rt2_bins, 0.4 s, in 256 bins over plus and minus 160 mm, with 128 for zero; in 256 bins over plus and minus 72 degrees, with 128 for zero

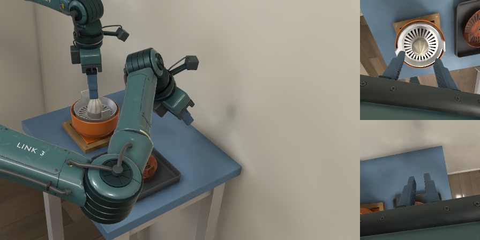R 586 -227 153, 59 1 -81, 4 -100 2, 18. L 473 6 143, 4 -2 -100, -41 -91 1, 58. Base. Camera 9 -870 755, 54 61 -58, 79 -61 9

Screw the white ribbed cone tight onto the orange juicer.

0 128 128 128 128 128 128 213 114 136 150 116 108 129 122 128 128 128
